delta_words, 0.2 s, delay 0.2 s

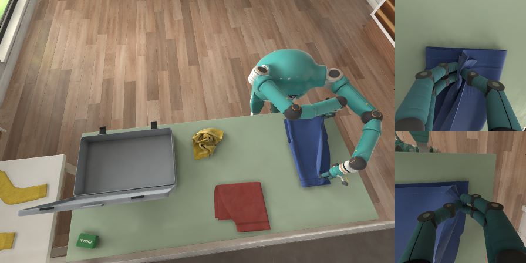R 875 1197 663, 20 97 14, 97 -22 12, 0, tips 0 -5 142, 12 8 145, -12 8 144. L 776 1230 250, -28 95 -11, -95 -29 -12, 1, tips 0 8 143, 12 -10 144, -12 -10 145. Base. Camera 1269, 0 91 42, 100 0 0

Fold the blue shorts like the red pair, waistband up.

R right 22 down 31 away 1 tipnear 1t500518489i500484492m500484492 L right 2 down 7 tipaway 1 tipleft 3 close 1t500480488i500516493m500517492
